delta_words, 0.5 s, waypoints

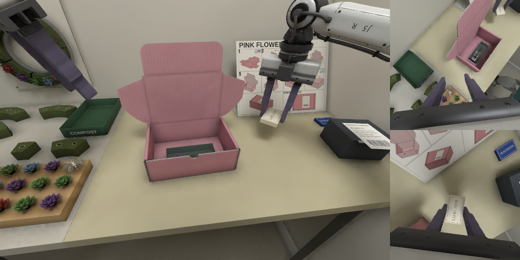R 243 268 433, 1 100 1, 81 -1 -59, 48. L -232 128 310, 20 94 28, 82 0 -58, 60. Base. Head -10 37. Camera 362, 0 60 80, 100 0 0

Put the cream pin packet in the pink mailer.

R left 94 up 25 near 53 tipnear 1 ccw 19 close 5 L right 0 B500500500 E501500
